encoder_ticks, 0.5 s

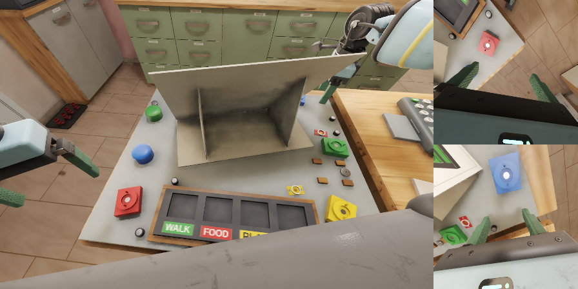R joints 130 49 -107 62 -80 85 -50, 615 -452 81, 0 0 -100, 88 -47 0, 69. L joints 114 61 -63 136 -76 106 -87, 357 252 162, 1 -1 -100, -30 95 -1, 110. Torso joints 367. Base. Head -9 54. Camera 200 -11 439, 58 -9 -81, -16 -99 0
3526,2606,832,2753,1141,3014,1477,69,3345,2742,1331,3590,1178,3260,1062,110,367,0,0,2048,1945,2663

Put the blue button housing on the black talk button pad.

3534,2592,837,2718,1199,2985,1463,69,3345,2742,1331,3590,1178,3260,1062,110,367,0,0,2048,1946,2663
